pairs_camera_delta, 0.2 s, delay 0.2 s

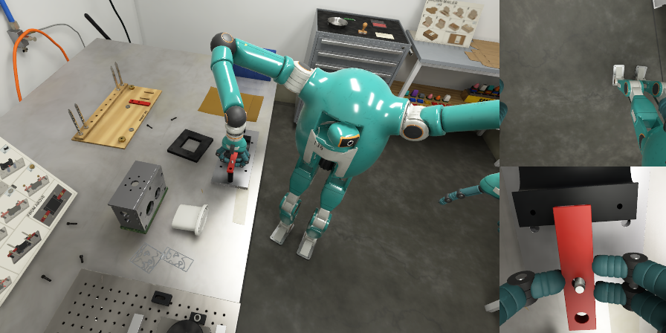R -65 -12 1104, -8 65 76, 98 18 -5, 20, tips 0 -22 129, 12 15 130, -12 15 130. L 611 127 768, -7 66 74, -86 -42 28, 126, tips 0 75 145, 12 -74 147, -12 -74 147. Base. Camera 1804, 8 -66 -75

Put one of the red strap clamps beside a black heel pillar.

R: position x=-1 y=+9 z=+10 grip=-15 thumb thumb_x=+0 thumb_y=+5 thumb_z=-2 index index_x=+0 index_y=-5 index_z=-3 middle middle_x=+0 middle_y=-4 middle_z=-1 | L: position x=+0 y=+0 z=+0 | base forward=+0 left=+0 turn_left=+0.0
